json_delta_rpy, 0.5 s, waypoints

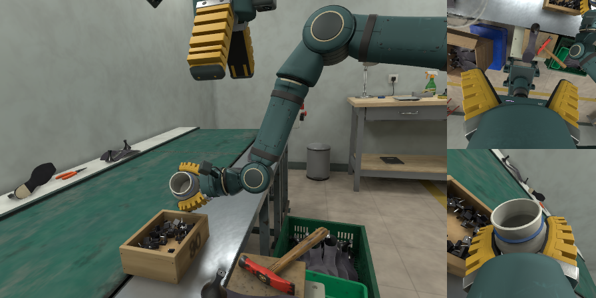R 747 -171 144, 98 4 -19, 18 -56 81, 67. L 532 70 403, 0 0 -100, 0 -100 0, 87. Camera 434 378 400, 33 -91 -25, -95 -32 -6

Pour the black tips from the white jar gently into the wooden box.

{"right": {"position": {"x": 11.5, "y": 60.2, "z": -2.7}, "rotation": {"roll": -27.0, "pitch": -0.4, "yaw": 7.4}, "grip": 0.62}, "left": {"position": {"x": -0.3, "y": 0.1, "z": 0.0}}}
